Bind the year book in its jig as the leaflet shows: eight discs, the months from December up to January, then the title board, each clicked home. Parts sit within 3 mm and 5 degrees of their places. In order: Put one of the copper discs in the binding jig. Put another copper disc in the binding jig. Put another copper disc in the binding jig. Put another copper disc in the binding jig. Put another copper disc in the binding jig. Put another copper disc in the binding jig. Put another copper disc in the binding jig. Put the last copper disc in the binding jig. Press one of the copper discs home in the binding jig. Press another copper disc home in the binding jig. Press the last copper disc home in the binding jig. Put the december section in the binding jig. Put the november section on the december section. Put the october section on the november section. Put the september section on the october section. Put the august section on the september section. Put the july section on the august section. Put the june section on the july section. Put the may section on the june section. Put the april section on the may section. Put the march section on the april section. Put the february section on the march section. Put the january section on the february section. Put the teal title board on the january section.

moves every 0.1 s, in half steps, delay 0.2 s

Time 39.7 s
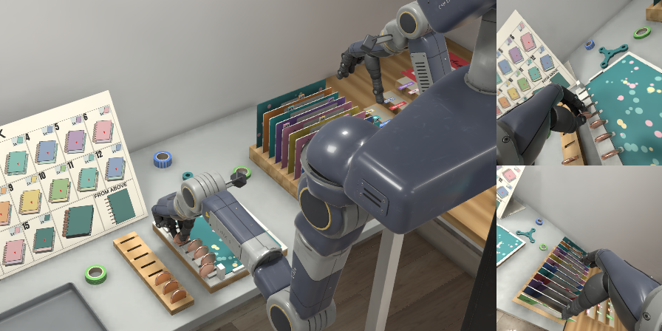C538 R567728613500600500441500581096t515488623i521606624m504606625r487607622l472604602e609744569 L473794566500600501558501419000t514461625i525447625m506445625r490457556l478458551e530755480

L505502507
L506502508
L506502508
L505498509
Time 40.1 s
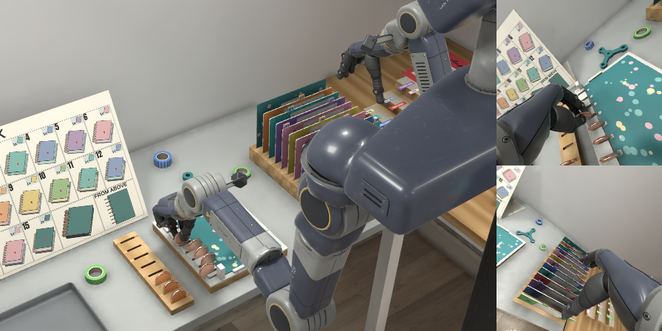C538 R567728613500600500441500581096t515488623i521606624m504606625r487607622l472604602e609744569 L474794568500600501558500419000t514461624i525447626m506445625r490457556l478458551e530755481

L505496509500500500500
L506496508
L507500504
L507504495
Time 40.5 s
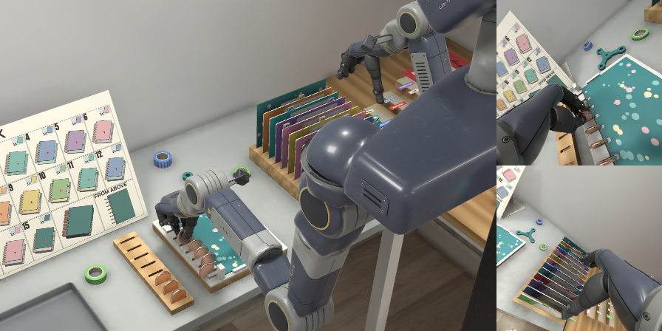C538 R567728613500600500441500581096t515488623i521606624m504606625r487607622l472604602e609744569 L475794570500600500558500419000t514461624i525446626m506445625r490457556l478458551e529755482

L506504492i496511496m500509495
hold
hold
hold
